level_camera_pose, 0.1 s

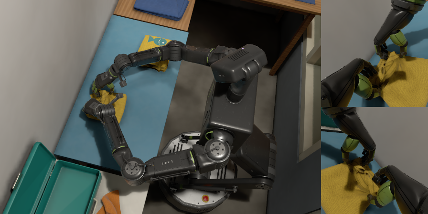R -183 1410 798, 1 99 -10, -97 -1 -23, 42, tips 15 18 124, 21 76 125, 4 75 126, -13 75 121, -28 78 109. L -208 1408 697, 4 99 10, 76 3 -65, 42, tips 15 -18 124, 21 -75 125, 4 -75 125, -12 -76 122, -28 -77 109. Base. Camera 2234, 6 89 46, 100 -7 0
R454853450501599490403499477042t500500500i500500500m500500500r500500500l500500500 L448852424504599510576503435042t500500500i500500500m500500500r500500500l500500500 B500500500

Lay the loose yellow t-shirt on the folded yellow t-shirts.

R454853450500600491403498477042t500499500i500499500m500500499r500500501l501501500 L448852424502599510576505435042i500499500l500500501
